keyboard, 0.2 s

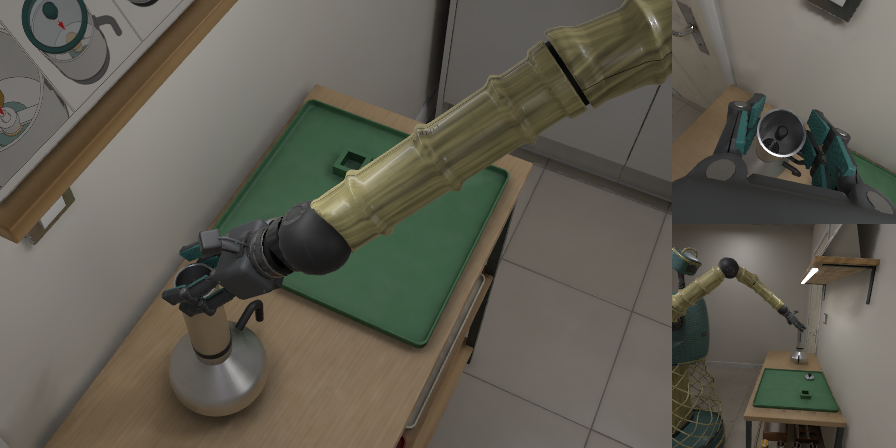R -196 917 575, -73 66 17, 22 0 98, 57. Camera 1223, -1 81 59, 100 1 0

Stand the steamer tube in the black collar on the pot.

> a1 z17
